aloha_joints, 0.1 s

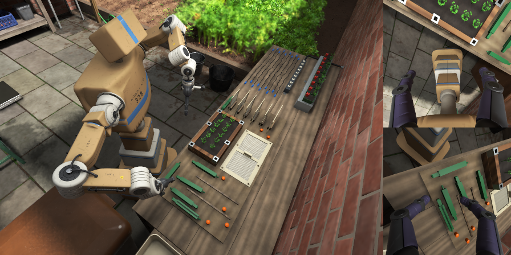R joints 18 98 -27 111 -62 24 74, 287 -443 164, 13 42 -90, 76 53 36, 61, tips 0 -44 147, 0 34 147. L joints 127 -13 -106 80 -72 39 -87, 347 -8 289, 0 0 -100, 0 -100 0, 126, tips 0 75 146, 0 -74 147. Torso joints 555. Base. Camera 403 -785 1073, -2 61 -79, 100 8 4
[2.220, -0.221, -1.850, 1.389, -1.258, 0.687, -1.510, 1.00, 0.000, 0.075, 0.146, 0.000, -0.074, 0.147, 0.308, 1.714, -0.470, 1.936, -1.075, 0.422, 1.299, 0.49, 0.000, -0.044, 0.147, 0.000, 0.034, 0.147, 0.555, 0.000, 0.000, 0.000]

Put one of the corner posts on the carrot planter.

[2.221, -0.223, -1.850, 1.387, -1.259, 0.688, -1.510, 1.00, 0.000, 0.075, 0.146, 0.000, -0.074, 0.147, 0.379, 1.424, -0.437, 1.840, -1.300, 0.362, 1.250, 0.40, 0.000, -0.035, 0.147, 0.000, 0.029, 0.147, 0.555, 0.000, 0.000, 0.000]
